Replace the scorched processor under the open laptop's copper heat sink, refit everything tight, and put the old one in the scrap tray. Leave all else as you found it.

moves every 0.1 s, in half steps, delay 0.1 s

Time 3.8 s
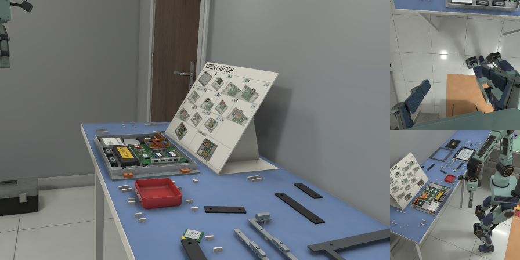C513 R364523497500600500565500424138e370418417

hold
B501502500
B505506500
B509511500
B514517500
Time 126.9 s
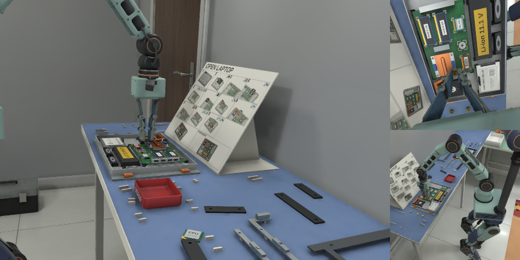C513 R465572522500600500422500437015e413439490

R500500498500382500500
R500500498500382500500e524502461
R500500498500380500500
R501500496500382500500
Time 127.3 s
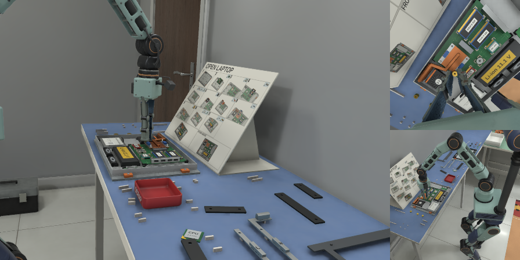C513 R465572522500600500500500400015e418440482

R501500496500382500500
R501500496500382498500
R501500496499384498500e524510463
R501500496498384500500
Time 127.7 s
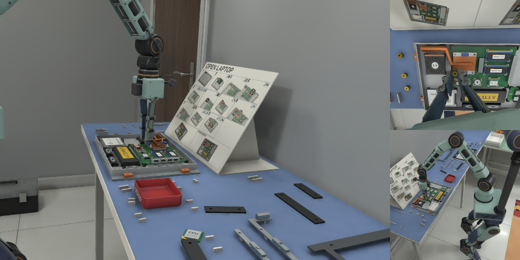C513 R465572522500600501578500437015e423441475

R501502496498384500500
R501502496498384500500
R501502496498382500500
R501502496498384500500
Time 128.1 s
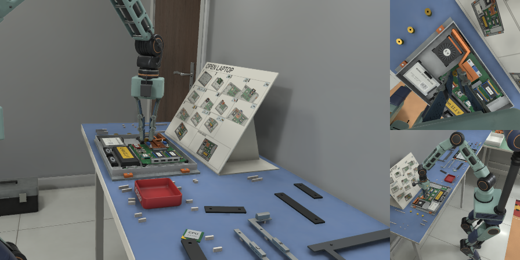C513 R465572522500600500598500520015e428445467

R501502496500382500500
R501502496500384500500
R501502496498384500500e524528463
R501502496498384500500
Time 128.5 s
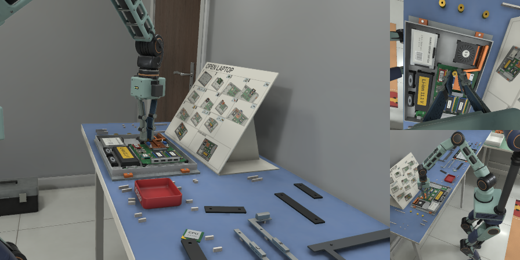C513 R465572523500600500557500582015e431448462

R501502496500386500500
R501502496500418500500
R501502496498452500510
R501502496498478500506
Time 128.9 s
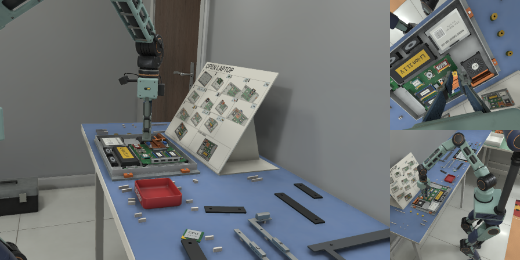C513 R466572522500600500485500599018e436454455

hold
hold
hold
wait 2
R498500500502550500500
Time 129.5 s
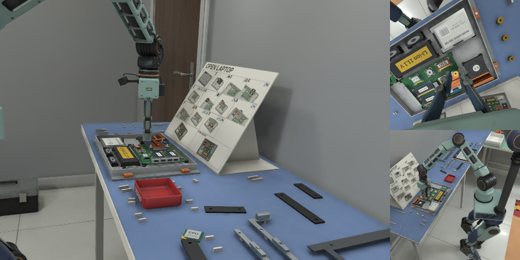C513 R466572522500600500483500598021e436454455

R498500500502600500500
R500500500500616500500e482476529
R500500502500616500500
R502500500500618500500
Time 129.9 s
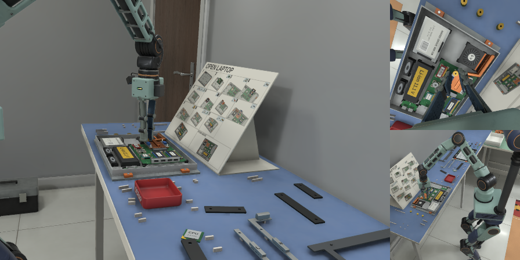C513 R466572522500600500559499581021e432449461

R500500500500620502500
R500498502500618500500
R500498500500620500500
R500500500500620500500
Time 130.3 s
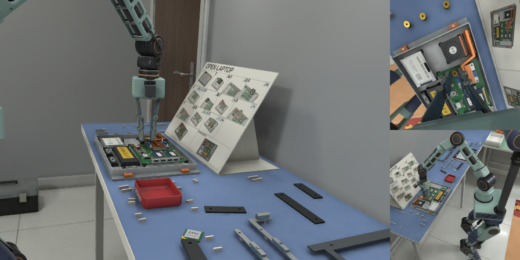C513 R465572522500600500600500504021e427444469

R502500500502618500500e480488530
R500500500500616500500
R500500500500620500500
R500500502500618500500
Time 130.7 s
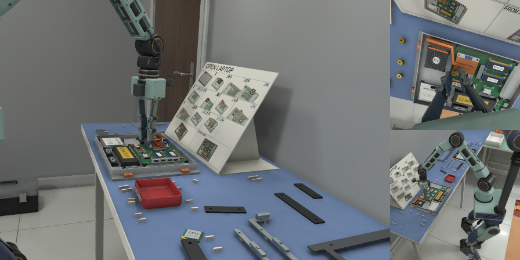C513 R466572522500600500566500425021e422441476

R500500500502618500500
R500500500502618500500e482494529
R500500500500618502500
R500500500500620502500
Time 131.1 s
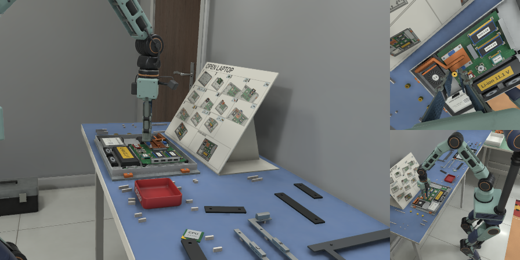C513 R466572522500600500482500402021e417440483

R500500500500618500500
R498500500500618500500
R500500500500618500500
R500500500500620500500e480500528
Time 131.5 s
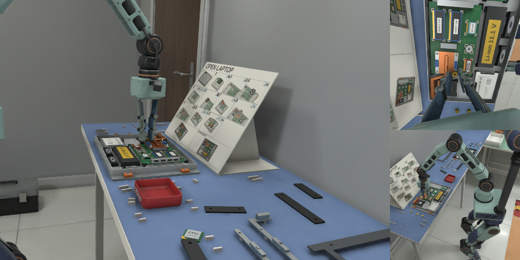C513 R466572522500600500412500452021e412439491

R500500500500618500500
R500500500500616500500
R500500502500614500500
R500500502500584500500
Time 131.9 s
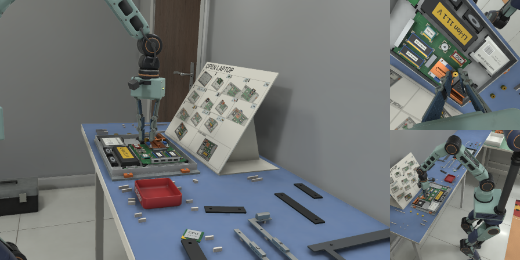C513 R466572522500600500407500537021e408440498

R500500500500550500479
R500500498500524500500
hold
hold
